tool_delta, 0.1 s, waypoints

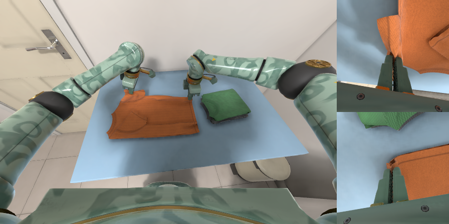R 116 459 408, 1 100 6, 7 6 -100, 3. L -188 415 411, -29 95 10, -12 7 -99, 4. Base. Head 0 56. Camera 507, 0 83 56, 100 0 0

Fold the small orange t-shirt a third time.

R501511491503500500499 L499528471497491484499 B500500500 E501500
